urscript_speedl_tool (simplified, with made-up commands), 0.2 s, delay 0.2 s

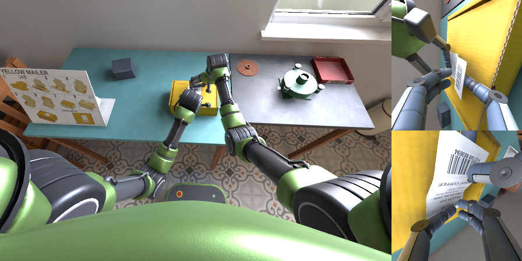R -13 671 599, -69 70 19, -73 -64 -26, 2, tips 0 -10 145, 12 9 146, -12 9 147. L -10 658 512, 5 50 86, -2 87 -50, 17, tips 0 17 145, 12 -17 147, -12 -18 147. Base. Camera 1561, 0 90 43, 100 0 0

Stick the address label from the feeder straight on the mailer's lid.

right: speedl(in_tool([-0.002, -0.001, 0.002, 0.00, 0.00, 0.00]), a=5)
right: rq_move(191)
right: set_thumb([0.000, 0.000, 0.000])
right: set_index([0.000, 0.000, 0.000])
right: set_middle([0.000, 0.000, 0.000])
left: speedl(in_tool([-0.010, 0.042, -0.081, 0.00, 0.00, 0.00]), a=5)
left: rq_move(218)
left: set_thumb([0.000, 0.000, 0.000])
left: set_index([0.000, 0.000, 0.000])
left: set_middle([0.000, 0.000, 0.000])
set_base([0.000, 0.000, 0.00])
